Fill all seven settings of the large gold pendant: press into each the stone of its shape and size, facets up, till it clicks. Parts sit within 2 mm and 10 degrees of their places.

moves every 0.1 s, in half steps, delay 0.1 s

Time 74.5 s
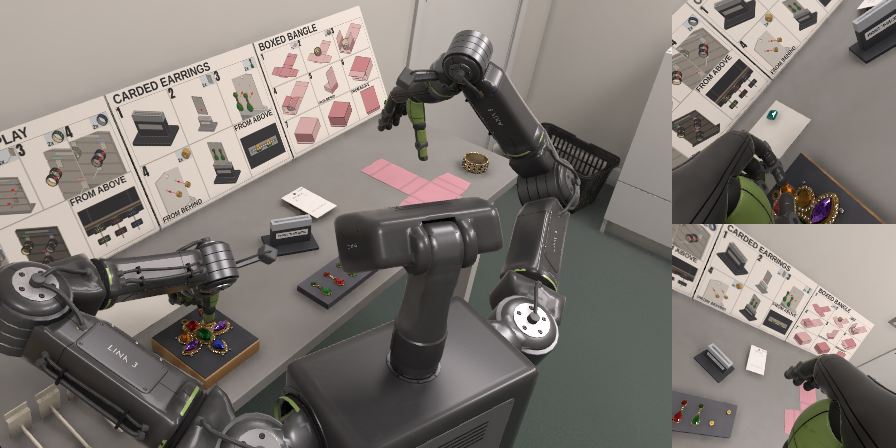C536 R541655527501600500448501585096t515488623i521606624m504606625r487607622l472604602e605662506 L456722477500600501551501414003t518467607i519443609m506456563r490458556l478459551e419650402

L503510497
hold
L499502497
hold
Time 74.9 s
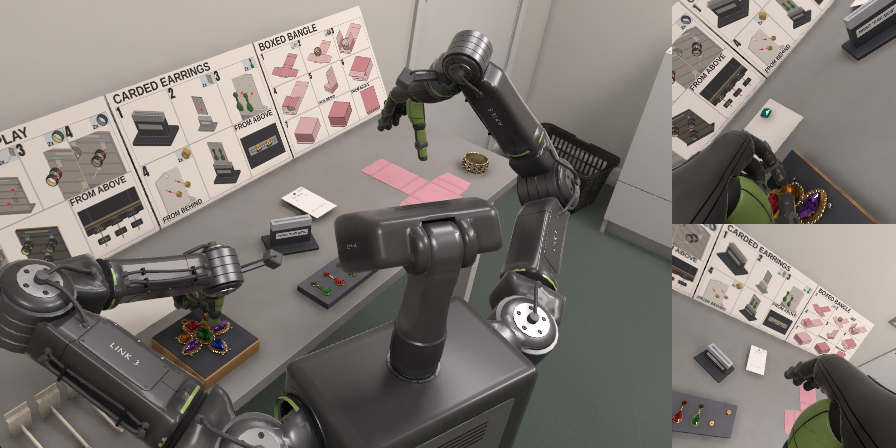C536 R541655527501600500448501585096t515488623i521606624m504606625r487607622l472604602e605662506 L458724477500600500550500414003t518467607i519443609m506456563r490458556l478459551e419650403

hold
hold
L499504497
L499510497
L501512498
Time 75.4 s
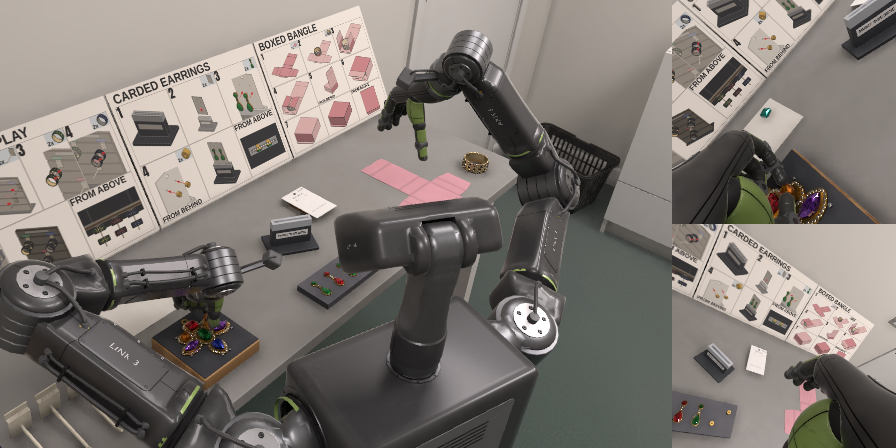C536 R541655527501600500448501585096t515488623i521606624m504606625r487607622l472604602e605662506 L458724477500600500551500414003t518467607i519443609m506456563r490458556l478459551e419651403

L501512498e502504507
L501508498e501498503
hold
hold
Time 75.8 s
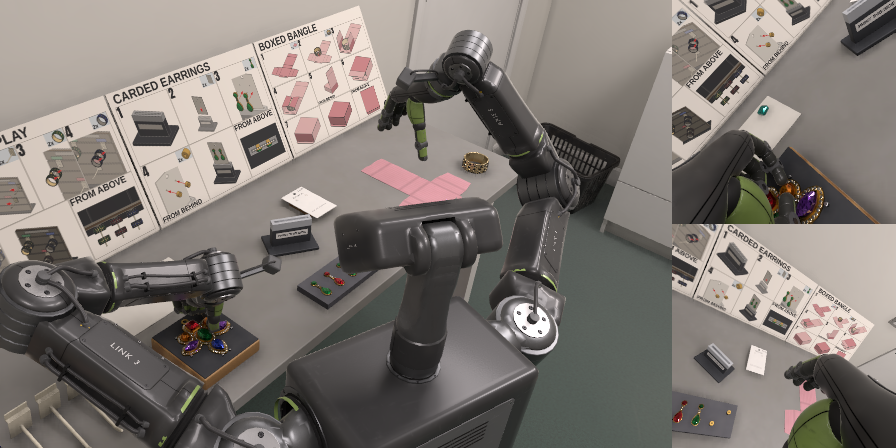C536 R541655527501600500448501585096t515488623i521606624m504606625r487607622l472604602e605662506 L458727477500600500551500414003t518467607i519442609m506456563r490458556l478459551e419651404

hold
L501500496t500496498i500505498r500499500
L501498498t500499500i500501500r500500499
Lt500502500i500498500r500501500
L499496496t500504500i500496500r500501500
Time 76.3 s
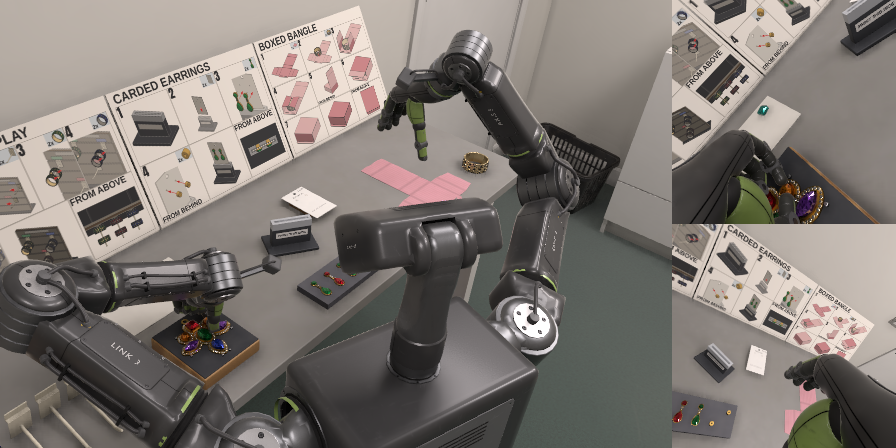C536 R541655527501600500448501585096t515488623i521606624m504606625r487607622l472604602e605662506 L458726477500600500551500414003t518467607i518443609m506456563r490458556l478459551e419651404

L501490496
L501482496t500501500i500496500m500500501r500500501l500500501
L504486489t500499500i500498500m500501505r500502503l500501503
L506494481m500500506r500501506
